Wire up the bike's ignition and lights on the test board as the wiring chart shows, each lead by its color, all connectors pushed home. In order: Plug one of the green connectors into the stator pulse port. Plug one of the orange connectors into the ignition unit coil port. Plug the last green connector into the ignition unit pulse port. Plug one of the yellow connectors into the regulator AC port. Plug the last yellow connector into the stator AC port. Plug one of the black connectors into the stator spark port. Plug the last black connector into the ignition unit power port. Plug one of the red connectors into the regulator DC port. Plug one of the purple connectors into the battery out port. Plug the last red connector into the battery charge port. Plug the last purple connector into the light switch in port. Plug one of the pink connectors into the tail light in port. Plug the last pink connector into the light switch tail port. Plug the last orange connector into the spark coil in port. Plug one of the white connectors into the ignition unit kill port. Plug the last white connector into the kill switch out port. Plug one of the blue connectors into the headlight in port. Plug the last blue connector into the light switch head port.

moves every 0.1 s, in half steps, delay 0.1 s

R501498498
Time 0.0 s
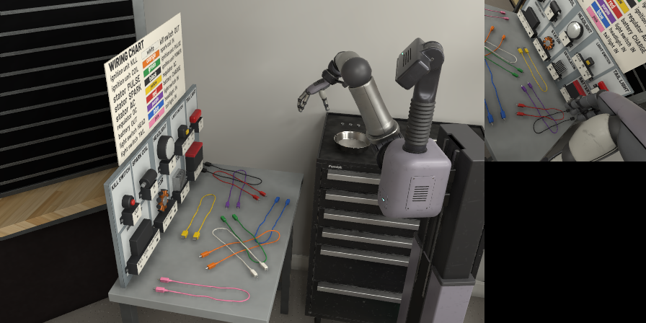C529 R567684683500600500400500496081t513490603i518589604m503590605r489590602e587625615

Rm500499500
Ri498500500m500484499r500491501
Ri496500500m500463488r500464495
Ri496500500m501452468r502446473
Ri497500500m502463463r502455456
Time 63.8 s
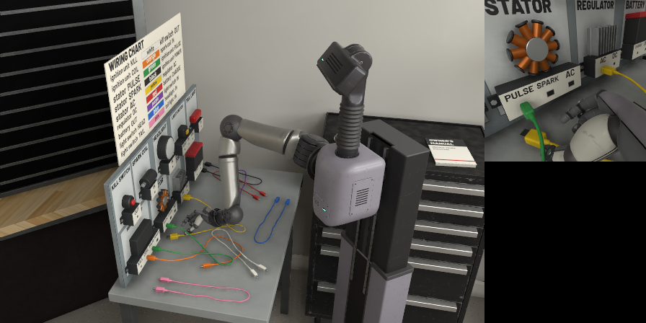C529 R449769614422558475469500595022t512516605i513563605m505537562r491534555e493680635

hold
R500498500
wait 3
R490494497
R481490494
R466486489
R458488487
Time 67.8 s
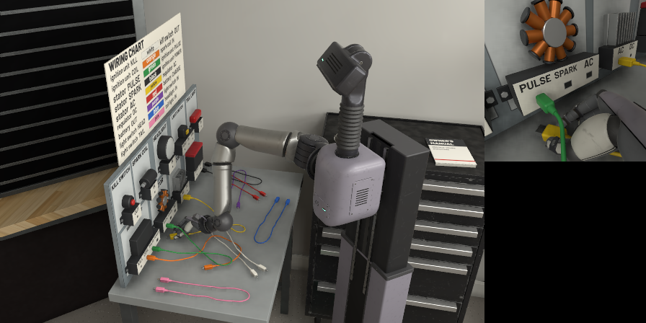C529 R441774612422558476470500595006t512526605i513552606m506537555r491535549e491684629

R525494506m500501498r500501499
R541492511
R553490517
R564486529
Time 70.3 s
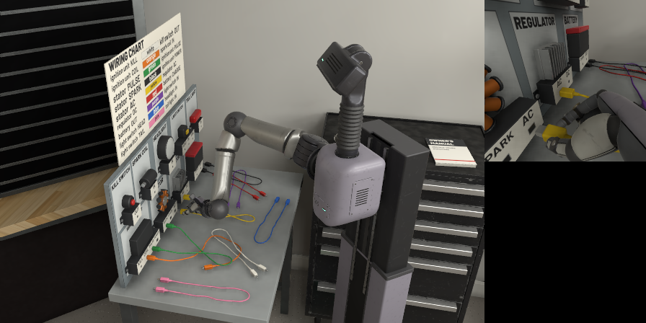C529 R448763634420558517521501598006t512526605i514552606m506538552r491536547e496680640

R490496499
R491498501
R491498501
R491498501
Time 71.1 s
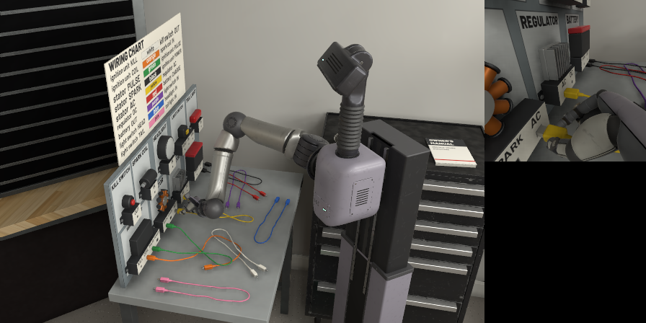C529 R446763634421559519524501597006t511526604i513552606m506538552r491536547e496680639

R494498498495502503500t505525490i504475489
R494498498489504503500t507536481i507465479m500500501
R492500499489506503500t508537480i508464478
R490500499491506501500i508463477
R485500500496508501500
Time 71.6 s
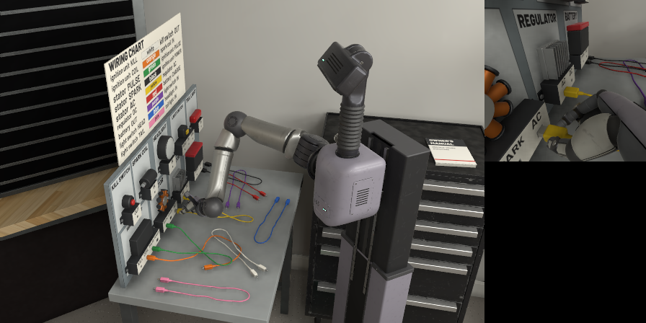C529 R445763634421559518525505597005t511527604i513552605m506538553r491536547e497679641

R484500499
R484500499500508500500
R485500500
R485500500
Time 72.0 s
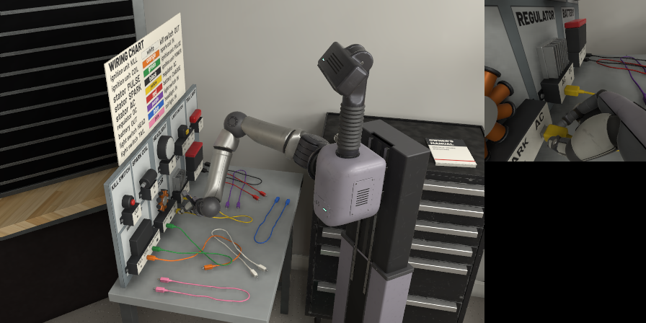C529 R444763634422559519529507595005t511527604i513552605m506538553r491536547e496680640

hold
hold
hold
R485502500500506500500
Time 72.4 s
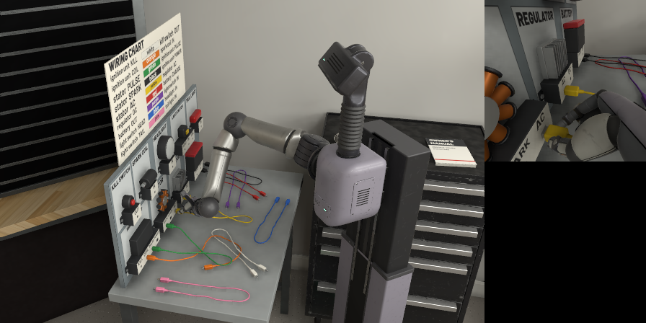C529 R444763634422559521530507595005t511528604i513552605m506538553r491536547e496680639

R482502498500508500500
R479502500500510500500
R477502501500508500500
hold
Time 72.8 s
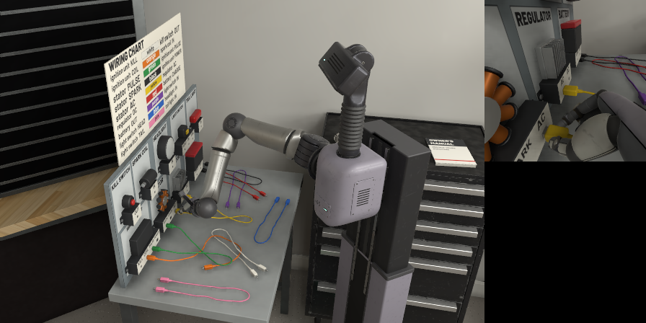C529 R443763634423560524534507594005t510528604i513552605m506538553r491536547e495680638

hold
R485502500499502502500
hold
hold
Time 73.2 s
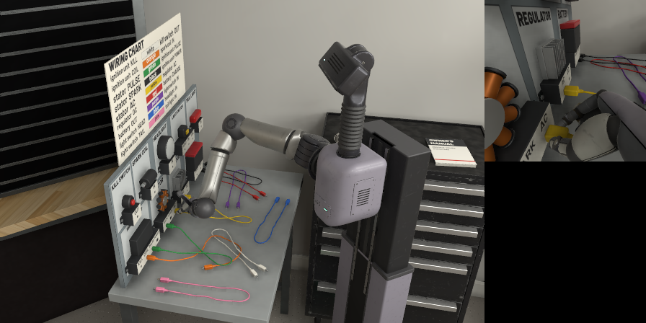C529 R443763634424560525536507593005t509528604i513552606m506538553r491536547e494680637

hold
R491502501t506519493i504479492
R496502501t500499500i500499500
R499502502t500498500i499501500
R504498501t500497500i498502500
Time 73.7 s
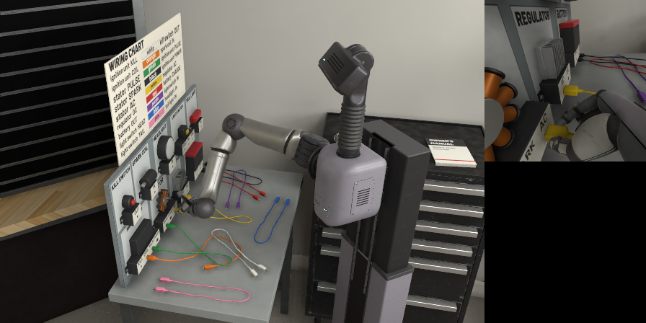C529 R443763634424560526537507593005t509528604i515553606m506538553r491536547e494680637

R518484495t500497500i499503499
R534464492t501492500i499507499m500500502r500499502
R554440501502502501500t503489500i500509499m500497504r500499504
R567430520t503492501i500506500m500498506r500499504
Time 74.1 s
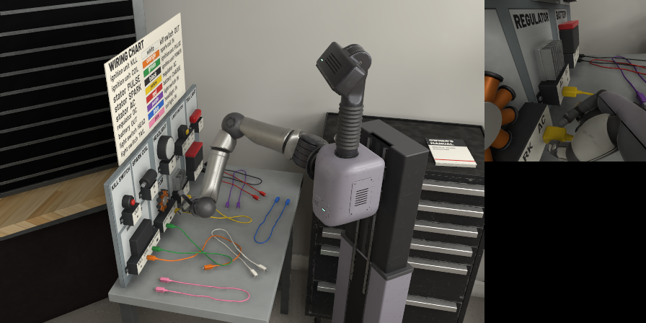C529 R444761634424559525536507593012t509523604i513557605m506538554r491536548e496679639

R565444552504504501500m500499506r500499505
R556466581504506501500m500501505r500499504
R545486601504506499500t501501500
R536504602r500500502e584516573
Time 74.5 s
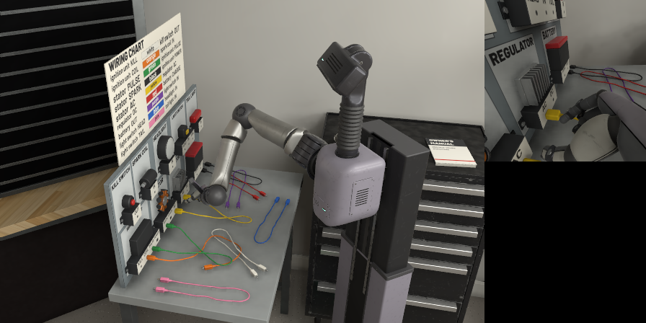C529 R454752641424559528538506592022t512515605i513563605m506536561r491534553e505676651

R531512598e548476532
R528516597502502501500e509436492
R528516616504506501500e487416469
R532518643e479424460
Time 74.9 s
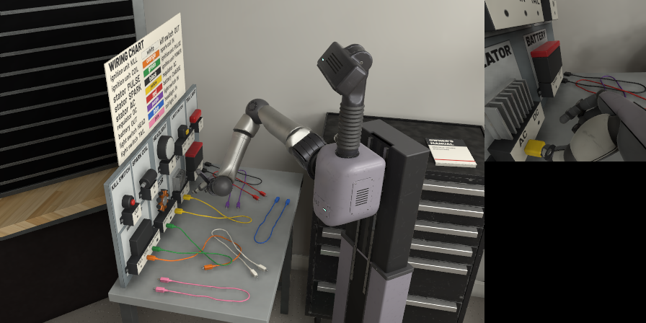C529 R459753657424559529539505592022t512516605i513563605m506537562r491534555e515674659

R534518662504508499500e488446471
R537518674503508499500
R538520674503508499500
R537522674503506499500
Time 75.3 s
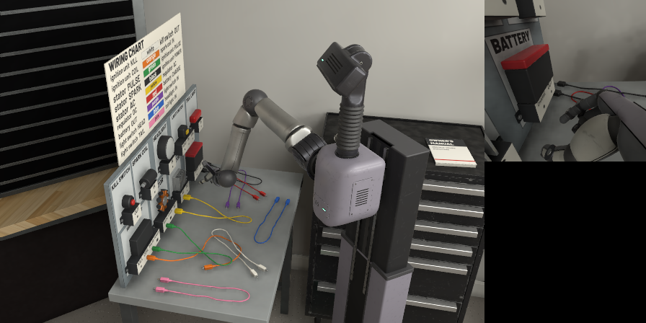C529 R463757681425558533542503591022t512516605i513563605m506537562r491534555e513665655

R535524665504506499500
R530526655504506499500
R519530630504506499500
R505536602504506499500
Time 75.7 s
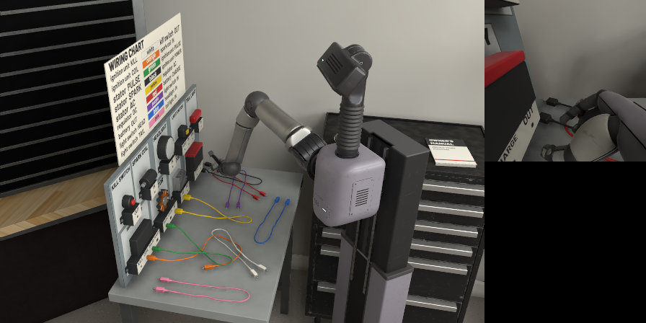C529 R468761708427558536545502589022t512516605i513563605m506537562r491534555e515669657

R494538570
R488536542503504499500
R489524520
hold
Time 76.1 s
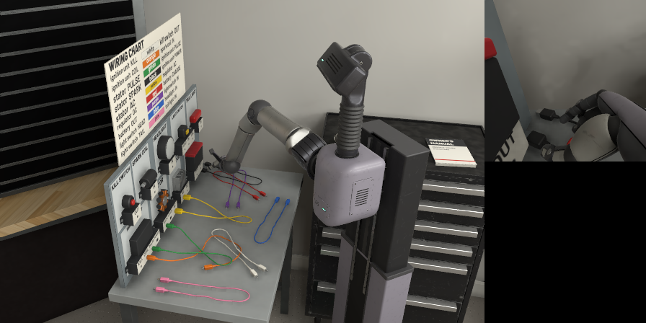C529 R468767722428557539547500588022t512516605i513563605m506537562r491534555e518679662

R497504501
hold
hold
hold
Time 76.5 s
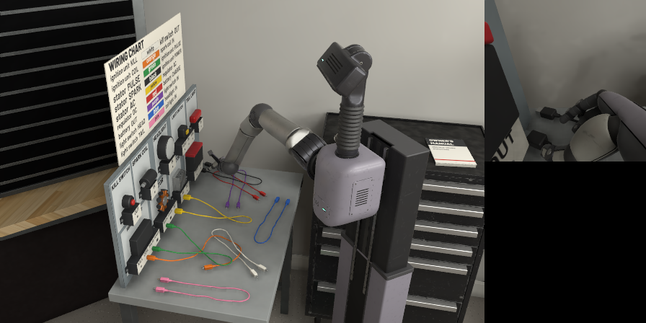C529 R467769723428557539548500588022t512516605i513563605m506537562r491534555e519682663

R504498501
R518494516501502496500
R549480556506504487500
R586454603511506478500
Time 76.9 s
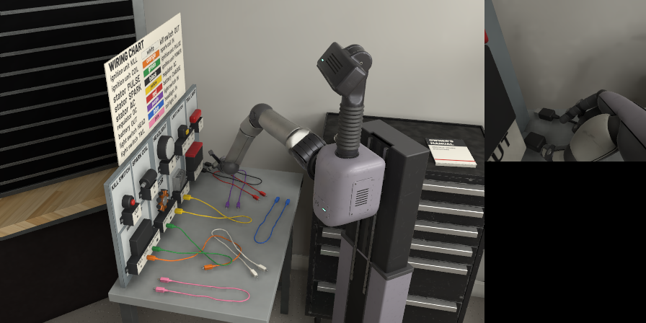C529 R468768725429558540548499588022t512516605i513563605m506537562r491534555e519682663

R615412646518508470500e475468479
R619362664522512465500e462464469
R599322656526514466500e453468462
R565310624526512471500e452476459
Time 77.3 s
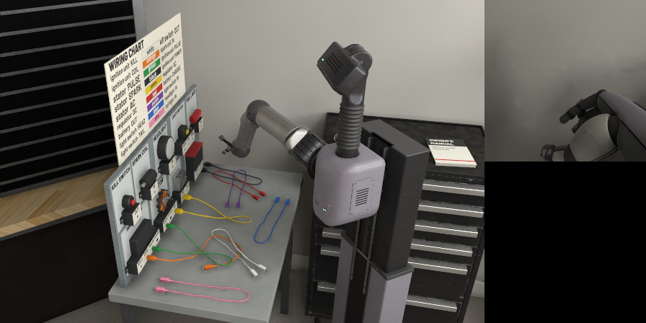C529 R486755748440564548551483585022t512516605i513563605m506537562r491534555e516677660

R532336584521510480500e459486464
R512388546515506486500e473494474
Re483502486
hold
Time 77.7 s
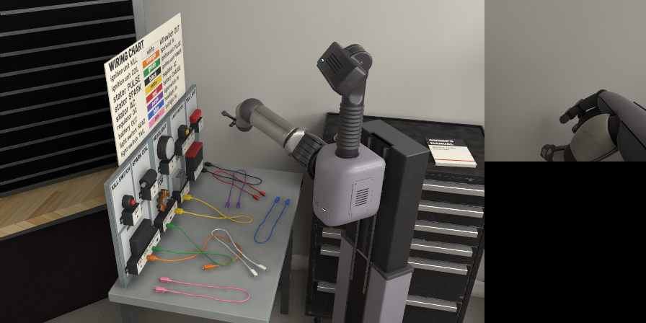C529 R491732762450565558552469580022t512516605i513563605m506537562r491534555e510674655

hold
hold
hold
hold
hold
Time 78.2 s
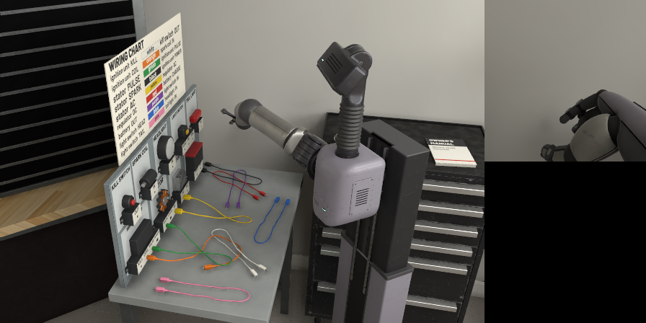C529 R492730763451565559552467579022t512516605i513563605m506537562r491534555e509674654

R501498496
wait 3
R501496496
R497496489496502501500
R495494475489506503500
R491492457480512504500e467484464
R489490436471518505500e452478440
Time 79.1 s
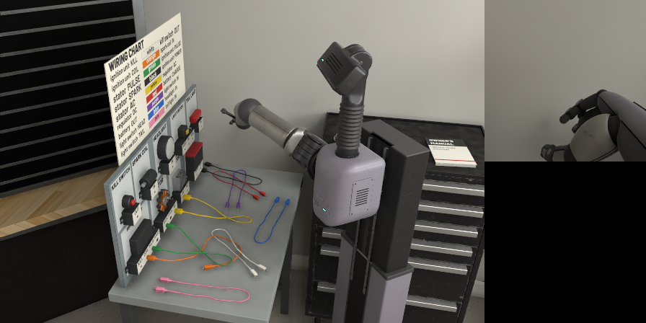C529 R491730761452566558553469579022t512516605i513563605m506537562r491534555e508673653

R492488413465528505500
R501484391463540505500
R514478370463552505500
R526476353467562504500e432498365
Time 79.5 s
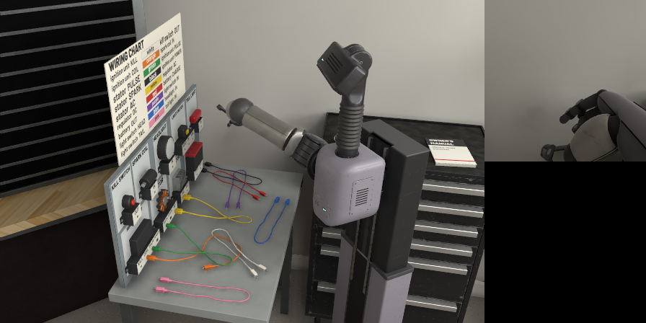C529 R490729750456574552563484576022t512516605i513563605m506537562r491534555e500668641

R536472342472570503500
R546472336480574504500
R551472340486572504500
R550476352492566504500
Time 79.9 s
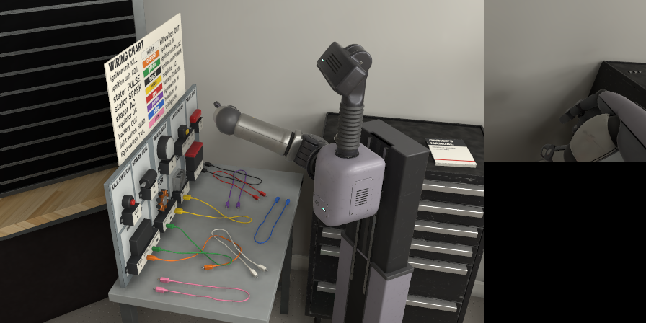C529 R496725726472581551586497551022t512516605i513563605m506537562r491534555e490668619

R545480374495556503500
R535486404497544501500
R522490438500530500500
R513494466
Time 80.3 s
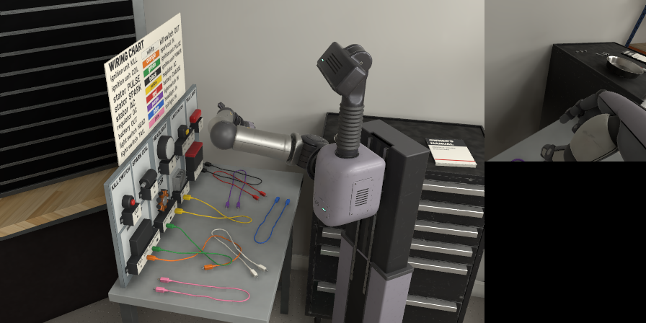C529 R504722705488582555598500521022t512516605i513563605m506537562r491534555e487671602

hold
hold
hold
hold
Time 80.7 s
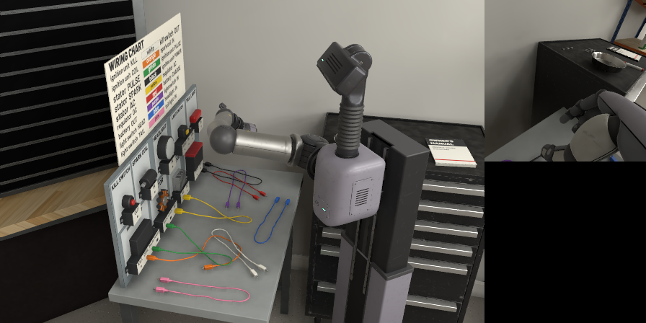C529 R505721702492582556599500514022t512516605i513563605m506537562r491534555e487673598

hold
R501500503498498499500
R503506511498494499500
R502518526499488497500
R503532543499478496500e502490540
R501548557497468495500e505484563
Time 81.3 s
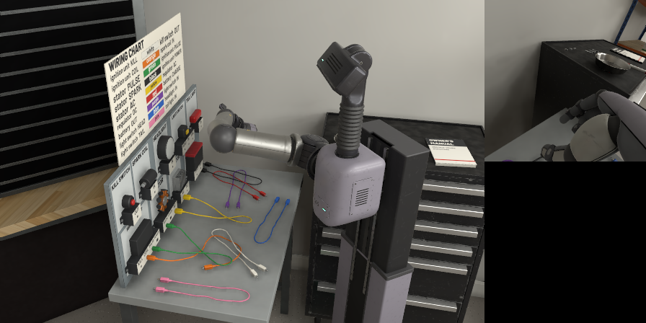C529 R505723704491583555598499518022t512516605i513563605m506537562r491534555e487672600

R497566568496456494500e510478579
R489582574497448497500e516478593
R477598572497440501500
R463608562500434506500
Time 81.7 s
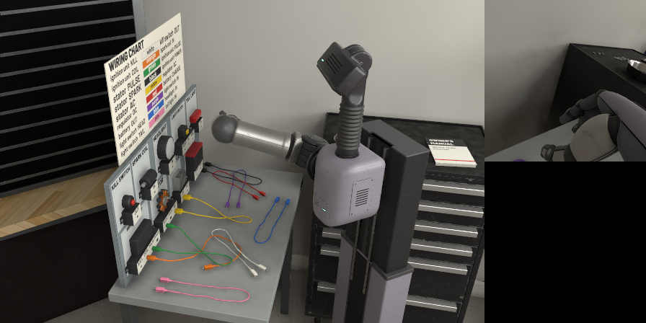C529 R504734715481585550592497540022t512516605i513563605m506537562r491534555e488670611

R449614549502432513500
R435610534508432520500
R425598518513436525500
R418582505517442531500e556508606
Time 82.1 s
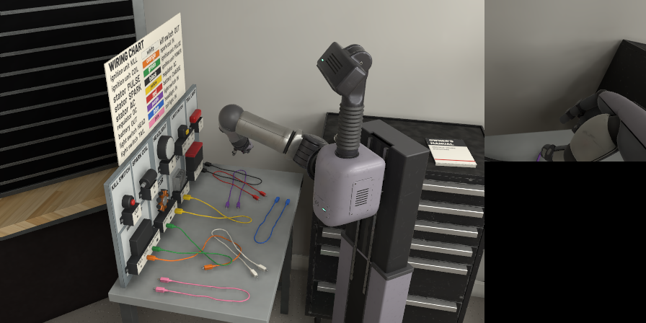C529 R495752723459582540572501570022t512516605i513563605m506537562r491534555e493668629

R418562495522450535500e557512596
R424544488524460535500e556520587
R433526485526468531500e549522570
R448514485521478528500e541522555
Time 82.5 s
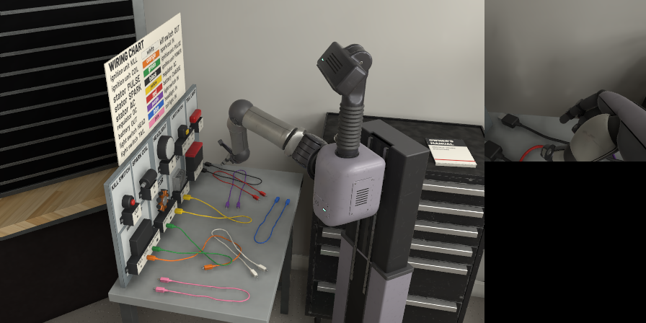C529 R482762722436569535550503587022t512516605i513563605m506537562r491534555e501670644

R462504488517486520500e531518540
R478500491510492514500
R489498494
hold
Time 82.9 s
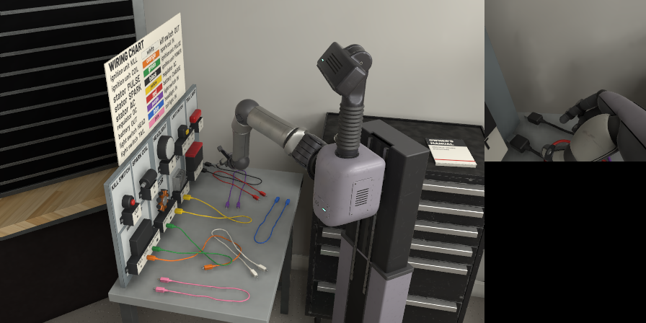C529 R475763721427559535543500590022t512516605i513563605m506537562r491534555e506673651

hold
hold
R488498505
R474502510
R461516517
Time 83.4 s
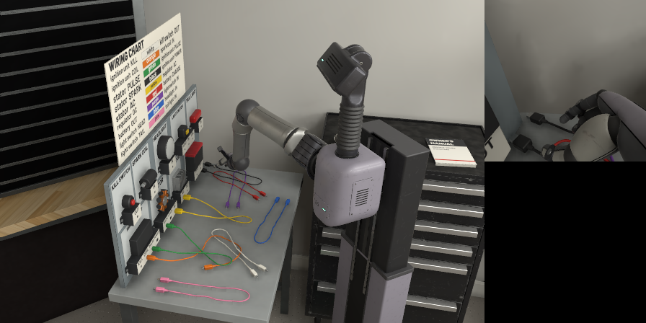C529 R475763721426558534542500591022t512516605i513563605m506537562r491534555e507673652

R454530519
R452542520
R453546521502498501500
R460542521
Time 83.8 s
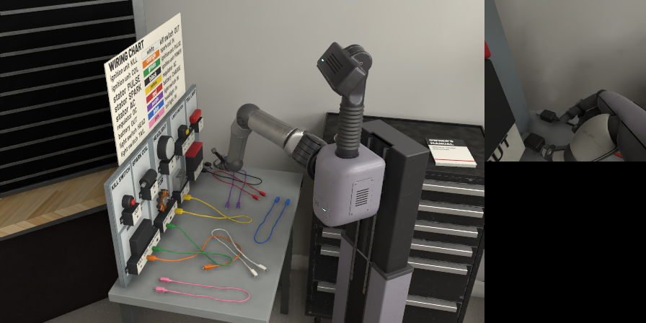C529 R468767723426558534542500591022t512516605i513563605m506537562r491534555e508679654

R467532519
R474520515
R480512508
R490506505
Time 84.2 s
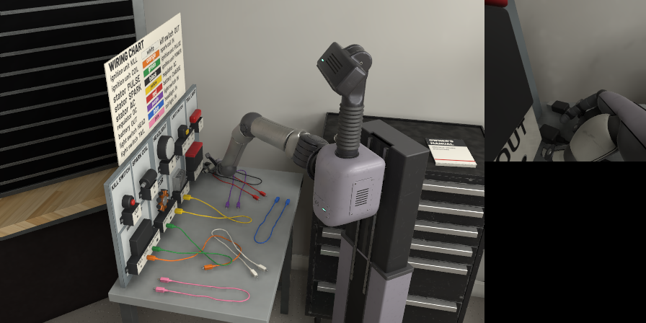C529 R461773726426557534541500591022t512516605i513563605m506537562r491534555e511689657

hold
hold
hold
hold
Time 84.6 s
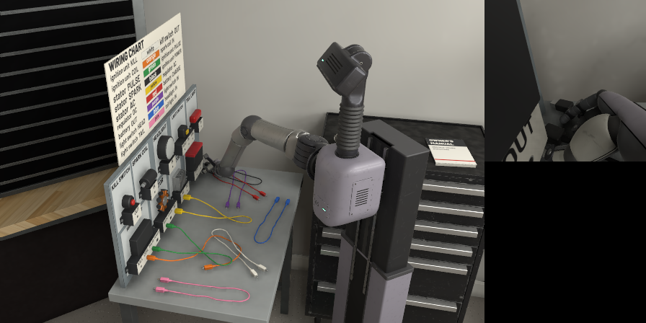C529 R460774727425557534541500591022t512516605i513563605m506537562r491534555e511691657

R499498497t500504500i500496500
Rt500505500i500495500
Rt500505500i500495500
R501498498t500505500i500495500
Rt500505500i500495500
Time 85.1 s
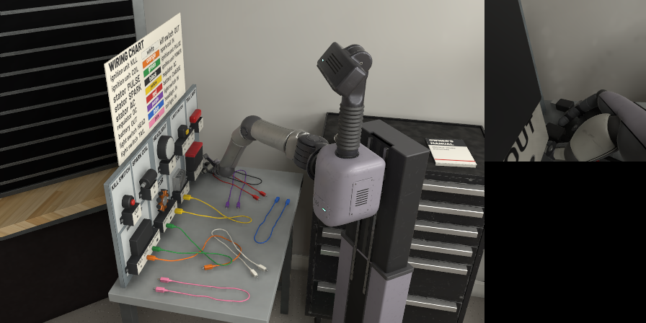C529 R460774727425557534541500591015t513521605i513558605m506537562r491534555e511691657

Rt500505500i500495500
Rt500504500i500494500
Rt500501500i501494500
Rt500508498i501492498
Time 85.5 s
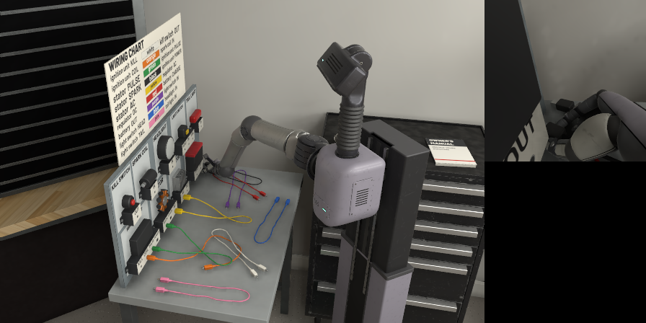C529 R460774727425557534541500591009t513524605i513554606m506537562r491534555e511691657

Rt501517495i503484494m500500497r500500498
Rt502524492i504478491
Rt502523492r500500498
Ri504480492m500500497r500500498
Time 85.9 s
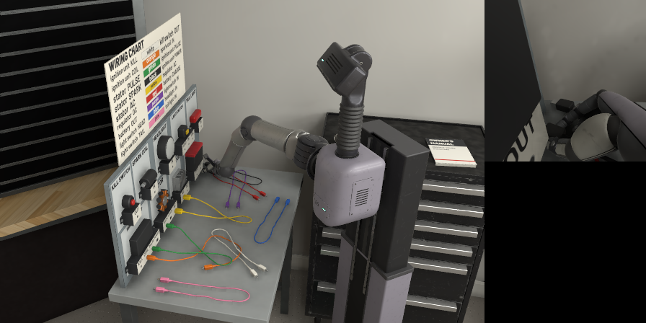C529 R460775727425557534541500591006t513525605i513551605m506537559r491534554e511691657

Rr500500498
Rm500500497r500500498
hold
Rm500500498r500500498
hold
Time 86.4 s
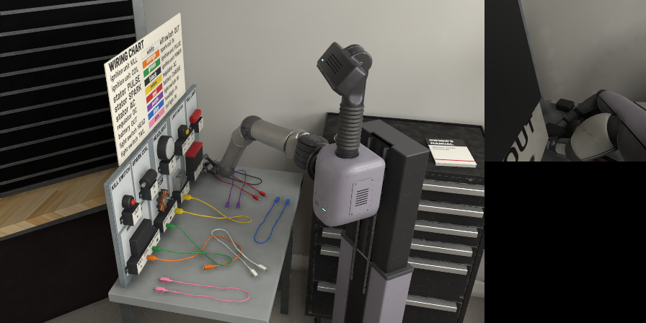C529 R460775727425557534541500591006t513526605i513551606m506537556r491534551e511691657

R508496494m500500498r500500498
R521494486
R535488478m500500498r500501498
R548480469
R560470465
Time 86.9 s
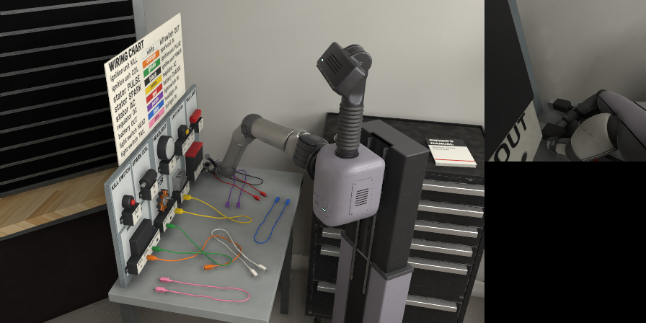C529 R462774726426557534541500591006t512526605i513551606m506537554r491535549e511689658

R568458465r500501498
R565448473
R554438482502502501500
R545422485506504502500
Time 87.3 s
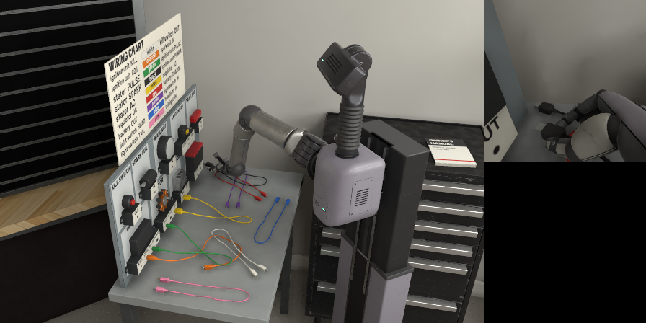C529 R472769721425557534541500591006t512526605i513551606m506537553r491536547e509679655

R540402486513506504500
R540380481523508507500
R541360477537510510500
R540348475546514513500
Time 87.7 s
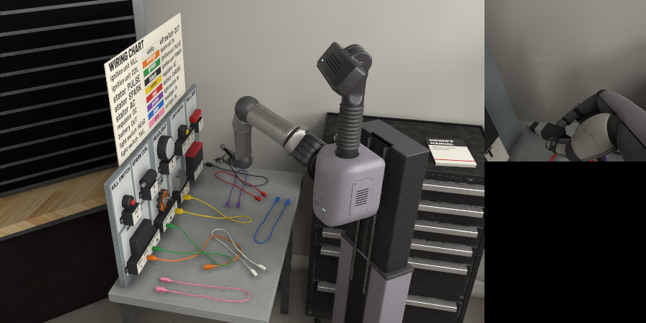C529 R479755719425554539543496590006t512526605i513551606m506537553r491536547e505668648

R538344474556516516500
R536346474562520518500
R536350474565520521500
R538352474564520523500
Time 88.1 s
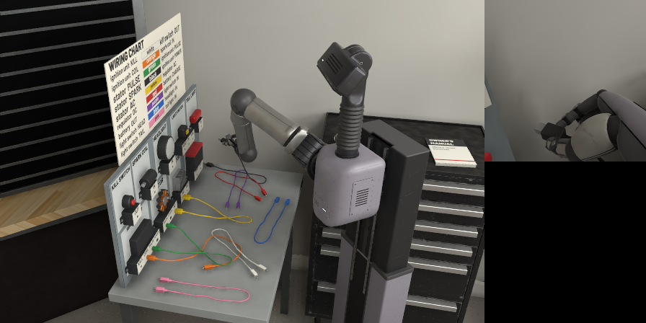C529 R485731716425535557551476582006t512526605i513551606m506537553r491536547e502658638

R540352475564520525500
R545352477560518528500
R551352479557514531500
R557352480552508534500
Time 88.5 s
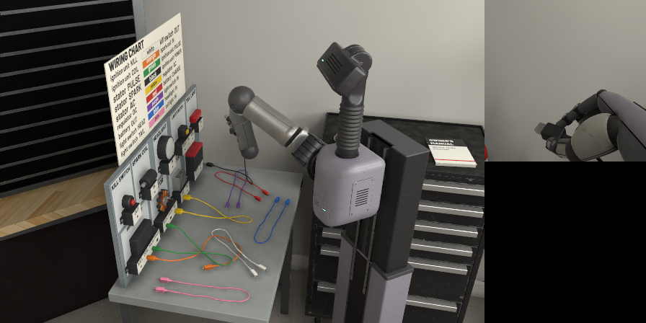C529 R491706713430504571564459565006t512526605i513551606m506537553r491536547e501653631

R563350480549504537500
R567350482543500537500
R569348480536496537500
R567348480531494533500
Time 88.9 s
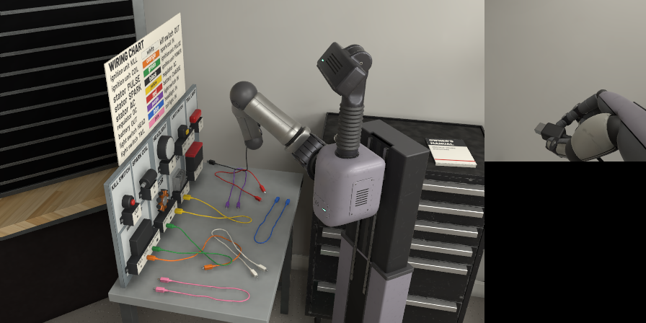C529 R501682710435472570574456551006t512526605i513551606m506537553r491536547e503647627

R561350480526492529500
R550366481522494524500
R537390483515496518500
R526414485511498512500
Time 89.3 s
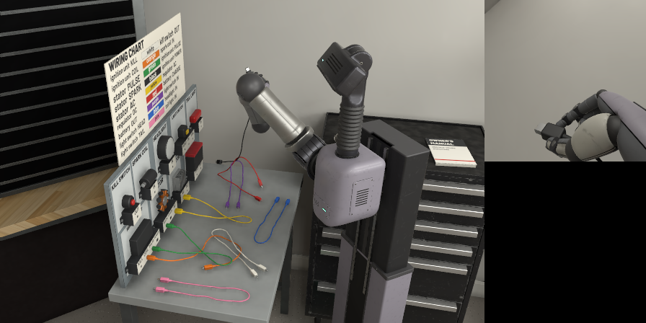C529 R511658707438451562579462548006t512526605i513551606m506537553r491536547e509638620

R517430487508498509500
R512440489506500506500
R510444489505500504500
R506446487506502502500
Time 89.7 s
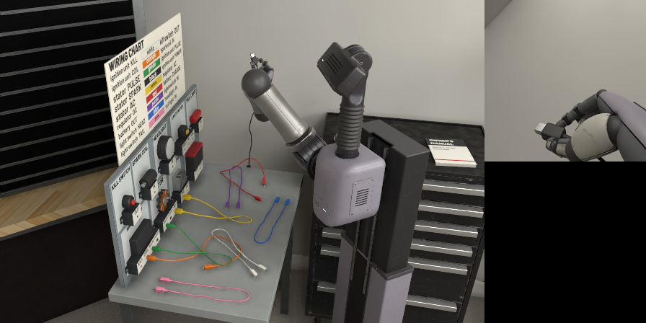C529 R514645705441445558580464547006t512526605i513551606m506537553r491536547e512633614

R504448487506502502500
R502448488
R502448488504502499500
R500448487504504499500
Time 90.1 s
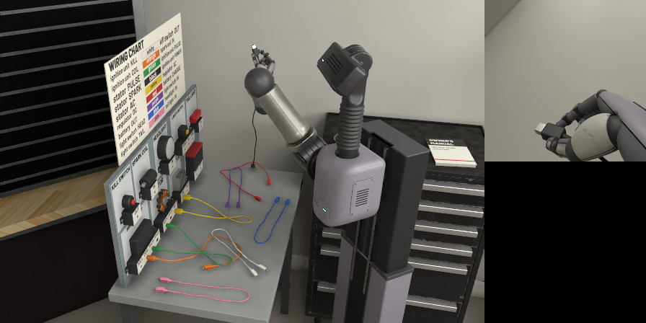C529 R515637704442442557581464546006t512526605i513551606m506537553r491536547e514631610

R498448487505504497500
R496448486505504497500
R494448486503506497500e501498471
R494450486504506495500
